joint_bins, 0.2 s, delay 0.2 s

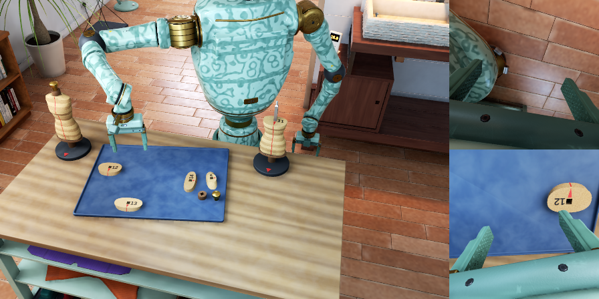R joints 109 100 -111 118 -125 95 0, 326 -491 951, 5 1 -100, -19 -98 -2, 91. L joints 7 37 -103 54 -18 -22 100, 12 359 462, 0 0 -100, 47 88 0, 110. Torso joints 337. Base. Camera 1453 -478 1862, -73 21 -65, 27 96 0

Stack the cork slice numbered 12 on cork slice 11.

127 128 119 111 135 116 128 218 128 129 128 131 129 126 128 255 127 128 128 128
